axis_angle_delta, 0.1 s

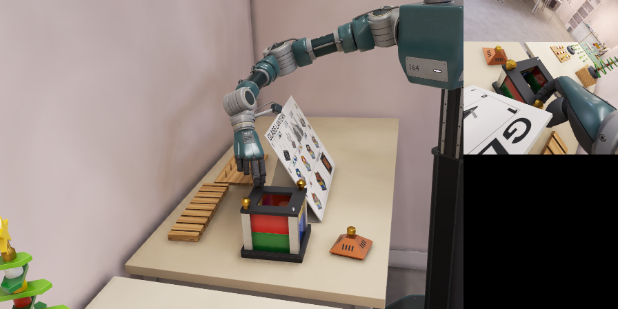R 578 -142 160, 0 0 -100, 38 93 0, 20, tips 14 30 124, 24 65 126, 6 65 123, -10 41 56, -22 41 52. Base. Camera 1222 891 714, -45 -81 -36, -85 51 -9

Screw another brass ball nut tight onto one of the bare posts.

position: 0.0 0.1 0.0; rotation: 0.01 0.01 1.00 20.7; gripper: 2.3; thumb: 0.0 -0.1 -0.1; index: 0.0 0.2 -0.1; middle: 0.0 0.3 0.0; ring: 0.0 0.0 0.0; little: 0.0 0.0 0.1
base: 0.0 0.0 0.0
